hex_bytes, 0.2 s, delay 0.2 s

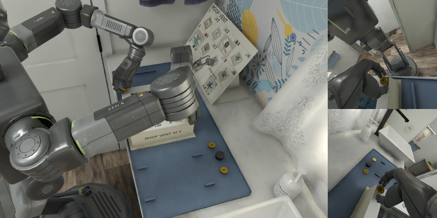R 111 710 622, 0 100 0, 25 0 -97, 29, tips 15 25 124, 24 68 125, 6 69 125, -10 42 59, -22 40 53. L -149 711 771, 0 100 0, 68 0 74, 27, tips 14 -26 124, 24 -67 125, 6 -68 125, -10 -43 56, -22 -42 51. Base. Camera 822, 1 74 68, 100 -2 0

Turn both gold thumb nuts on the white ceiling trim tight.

8038057E68017FE4D3B118008008008008008008008008008017FD81D8008008007FE8077DB8018014D5B3380080080080080080080080080080280482F80F816827800800800
